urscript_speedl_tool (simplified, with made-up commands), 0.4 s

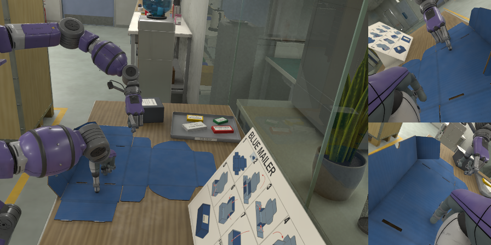R -209 619 865, 1 100 1, 6 -1 100, 50, tips 14 1 124, 14 90 126, 6 44 73, -10 40 65. L -156 591 1152, 3 99 -12, -30 12 94, 30, tips 16 -16 107, 16 -78 108, 6 -44 74, -10 -40 66. Base. Camera 636, 3 42 91, 100 -8 0

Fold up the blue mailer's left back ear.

right: speedl(in_tool([0.000, 0.000, 0.000, 0.00, 0.00, 0.00]), a=5)
right: rq_move(113)
right: set_thumb([0.000, 0.000, 0.000])
right: set_index([0.000, 0.000, 0.000])
right: set_middle([0.000, 0.000, 0.000])
right: set_ring([0.000, 0.000, 0.000])
left: speedl(in_tool([-0.065, 0.013, 0.093, -0.03, 0.01, 0.01]), a=5)
left: rq_move(176)
left: set_thumb([0.000, 0.000, 0.000])
left: set_index([0.000, 0.000, 0.000])
left: set_middle([0.000, 0.000, 0.000])
left: set_ring([0.000, 0.000, 0.000])
set_base([0.000, 0.000, 0.000])
